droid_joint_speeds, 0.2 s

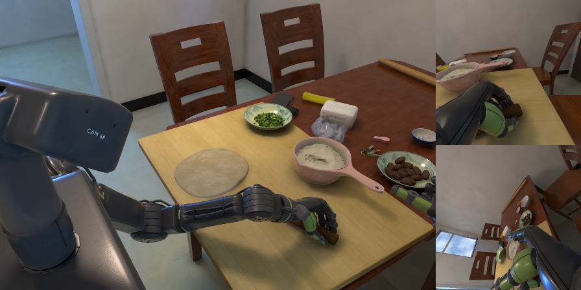R joints 43 31 -6 102 -99 64 -97, 557 -148 1093, 7 100 7, 95 -4 -32, 96, tips 15 -12 123, 21 106 124, 4 106 125, -13 107 122, -28 104 102. L joints 32 13 -39 101 3 -66 68, 579 13 807, 32 -46 -83, -94 -25 -23, 22, tips 16 -27 124, 21 -64 125, 4 -64 125, -13 -61 122, -28 -61 109. Torso joints 319. Camera 54 -341 1498, 42 69 -58, 85 -53 -2

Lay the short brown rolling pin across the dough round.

[0.00, 0.00, 0.00, 0.00, 0.00, 0.00, 0.00, 0.00, 0.000, 0.000, 0.000, 0.000, 0.000, 0.000, 0.000, 0.000, 0.000, 0.000, 0.000, 0.000, 0.000, 0.000, 0.000, 0.02, -0.01, 0.00, 0.01, 0.01, -0.03, -0.01, 0.92, 0.000, 0.000, 0.000, 0.000, 0.000, 0.000, 0.000, 0.000, 0.000, 0.000, 0.000, 0.000, 0.000, 0.000, 0.000, 0.000]
